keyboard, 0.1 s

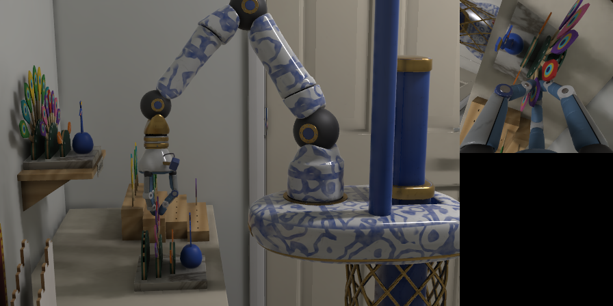R -180 461 1570, 0 99 -16, -100 -1 -6, 0, tips 0 -8 146, 5 4 146, -5 5 146. Base. Camera 1394, 0 20 98, 100 1 0

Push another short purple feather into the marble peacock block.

> f3 s1 z46
